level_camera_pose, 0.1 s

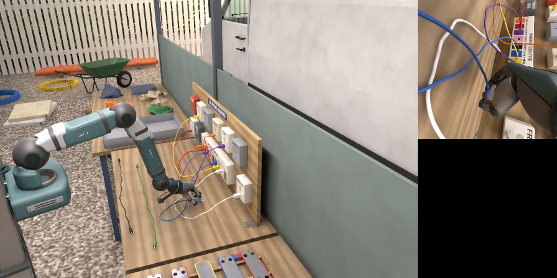R -77 917 1351, 68 71 -20, 29 0 96, 2, tips 18 34 105, 18 58 108, 7 45 63. Base. Camera 964, -2 40 92, 100 4 0
R481729588568571480529500596002t500500500i500500500m500500500 B500500500

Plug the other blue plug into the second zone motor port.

R481725587568570478526504596000t500504498i501494497m500500501
